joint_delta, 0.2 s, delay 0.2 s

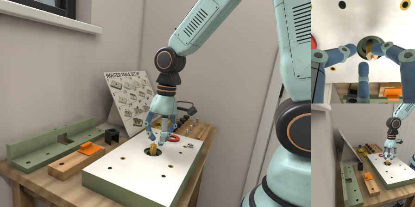R joints 12 1 131 4 36 -69, 309 -65 62, 1 0 -100, 59 81 1, 28, tips 0 -20 146, 19 11 146, -20 12 146. Torso joints 171. Base. Camera 166 481 312, 29 -93 -23, -94 -32 10

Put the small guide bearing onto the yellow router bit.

R639433556538524334508t500495501i504502501m497501501 B500500500
